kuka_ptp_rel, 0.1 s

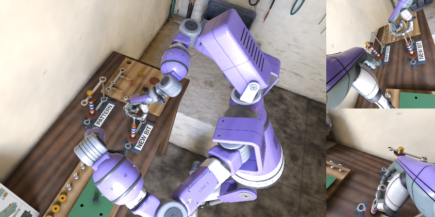R joints 119 19 -100 120 49 -72 120, 442 100 194, 1 37 -93, 100 -3 0, 6, tips 18 31 107, 18 61 108, 6 44 68, -10 42 59. L joints 84 68 -39 92 105 -87 -40, 479 326 266, 0 0 -100, -47 88 0, 96, tips 15 12 123, 21 -106 124, 4 -106 125, -13 -107 122. Torso joints 468. Base. Camera 214 745 1156, 11 -61 -78, -93 -34 13

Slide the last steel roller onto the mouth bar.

R: PTP_REL {A1 -0.06, A2 0.05, A3 -0.05, A4 0.10, A5 -0.12, A6 -0.02, A7 0.07}
R: GRIP(3.0)
